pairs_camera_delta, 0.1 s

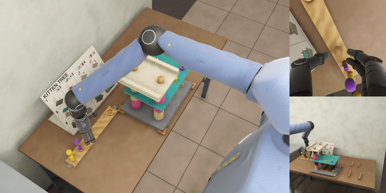R -309 201 1596, 0 57 82, 48 72 -50, 53, tips 0 -39 176, 15 37 178, -15 37 178. Base. Camera 1501, -1 -56 -83

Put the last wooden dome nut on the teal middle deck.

position x=+1 y=+1 z=+2 grip=+1 thumb thumb_x=+0 thumb_y=+0 thumb_z=+0 index index_x=+0 index_y=+0 index_z=+0 middle middle_x=+0 middle_y=-1 middle_z=+0
